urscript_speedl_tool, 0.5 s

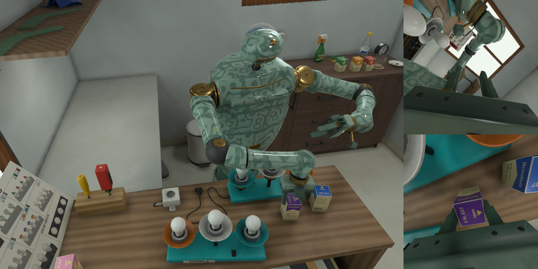R 323 863 684, -1 100 0, 100 1 -1, 55. L 421 645 834, -95 0 -32, 16 -87 -47, 42. Base. Camera 949, -2 61 79, 100 3 0

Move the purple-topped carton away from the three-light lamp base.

speedl(in_tool([-0.012, -0.150, -0.192, 0.01, 0.00, -0.25]), a=5) # right
rq_move(135) # right
speedl(in_tool([0.000, 0.000, 0.000, 0.00, 0.00, 0.00]), a=5) # left
rq_move(158) # left
set_base([0.000, 0.000, 0.000])
